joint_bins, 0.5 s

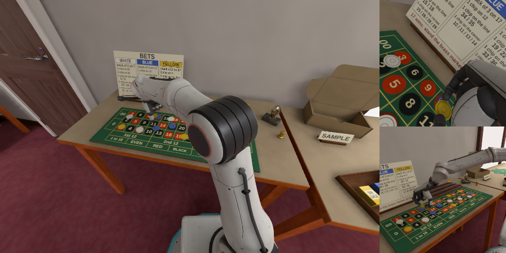R joints -35 22 85 -40 49 32, 663 362 49, 1 -1 -100, 100 9 1, 19, tips 24 38 155, 25 93 157, 9 63 93, -14 59 83, -30 58 75. Torso joints 335. Base. Camera 24 156 565, 73 -1 -69, -2 -100 0

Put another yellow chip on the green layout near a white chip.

113 168 81 118 144 136 7 128 128 128 128 128 128 128 128 128 128 128 128 128 128 128 128 128 128 128
